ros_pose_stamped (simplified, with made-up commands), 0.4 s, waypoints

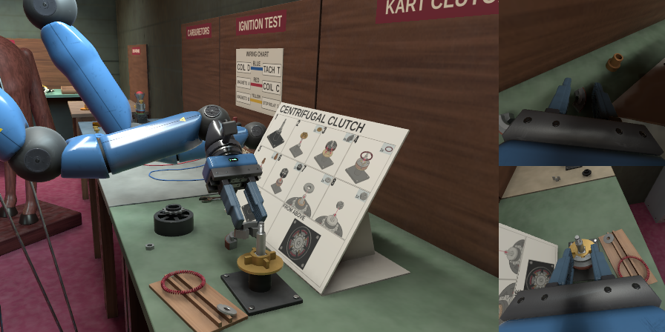R 632 6 963, 54 -59 -60, -73 -68 1, 33. L 695 446 892, 82 -2 -57, -2 -100 0, 39. Base. Camera 830 -658 1234, -28 93 -25, 96 29 2
right_pose: {position: {x: 0.6317, y: 0.0063, z: 0.9628}, orientation: {x: 0.821, y: -0.357, z: 0.406, w: 0.181}}
right_gripper: {position: 0.0328}
left_pose: {position: {x: 0.6950, y: 0.4456, z: 0.8917}, orientation: {x: 0.886, y: -0.010, z: 0.463, w: 0.003}}
left_gripper: {position: 0.0389}
base: {forward: 0.0000, left: 0.0000, turn_left: 0.000}

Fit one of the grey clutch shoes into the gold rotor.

right_pose: {position: {x: 0.6416, y: 0.0032, z: 0.9507}, orientation: {x: 0.817, y: -0.367, z: 0.404, w: 0.186}}
right_gripper: {position: 0.0269}
left_pose: {position: {x: 0.6957, y: 0.4448, z: 0.8892}, orientation: {x: 0.886, y: -0.010, z: 0.463, w: 0.003}}
base: {forward: 0.0001, left: 0.0003, turn_left: 0.000}
